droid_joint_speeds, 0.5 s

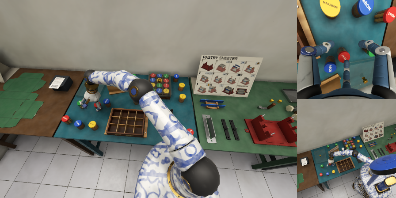R joints -35 71 41 50 -25 59 4, 421 558 99, -14 28 -95, 57 81 15, 70, tips 0 -43 147, 37 22 147, -37 22 147. Torso joints 581. Base. Camera 13 157 795, 58 5 -81, 8 -100 0

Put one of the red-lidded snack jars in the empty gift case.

[-0.01, 0.04, 0.00, -0.07, 0.00, 0.03, -0.03, 0.51, 0.000, 0.000, 0.000, 0.000, 0.000, 0.000, 0.000, 0.000, 0.000, 0.000, 0.000, 0.000, 0.000]
